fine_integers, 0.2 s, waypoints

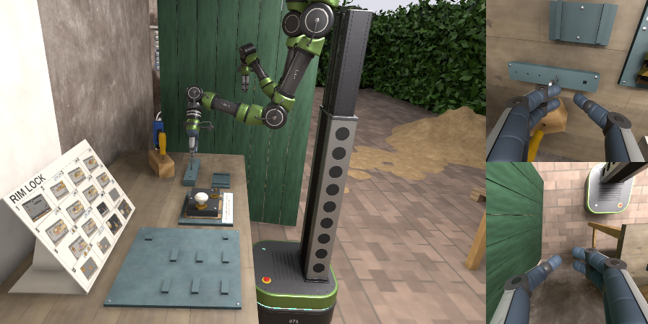R 325 -469 303, -1 0 -100, -8 100 0, 16, tips 0 -17 146, 12 16 147, -12 16 146. L 538 187 130, 4 -13 -99, -5 99 -13, 19, tips 0 18 145, 12 -17 147, -12 -17 146. Base. Camera 339 1507 616, -2 -93 -37, -100 -1 6
32485,-46946,30275,1267,-31335,-12,1564,0,-1698,14553,1152,1577,14706,-1152,1575,14648,53796,18728,12973,-817,30986,-2086,1860,0,1842,14549,1152,-1719,14678,-1152,-1737,14627,0,0,0

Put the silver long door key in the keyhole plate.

32483,-46958,30266,1267,-31331,-33,1552,0,-1686,14554,1151,1566,14711,-1151,1505,14638,54734,14904,12409,-862,31274,-2377,1987,0,1923,14578,1151,-1785,14704,-1151,-1850,14698,-7,3,-1
